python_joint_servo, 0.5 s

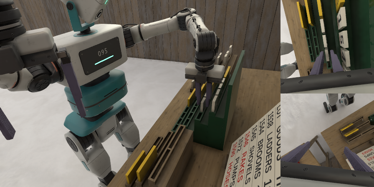R joints 147 57 -115 91 -59 114 -115, 390 -352 401, 0 0 -100, 52 86 0, 128. L joints 103 31 -101 88 99 -92 -26, 500 174 162, -2 10 -99, 99 14 0, 24. Torso joints 352. Base. Camera 740 -436 612, -59 62 -52, 77 63 -13
right.servo_j([2.573, 0.991, -2.001, 1.590, -1.029, 1.985, -2.000])
right.gripper.move(0.128)
left.servo_j([1.795, 0.542, -1.759, 1.541, 1.721, -1.601, -0.454])
left.gripper.move(0.024)
torso.move(0.352)
base.move(0.000, 0.000, 0.000)

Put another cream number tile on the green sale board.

right.servo_j([2.572, 0.992, -2.001, 1.593, -1.030, 1.984, -1.999])
left.servo_j([1.848, 0.547, -1.759, 1.538, 1.764, -1.631, -0.466])
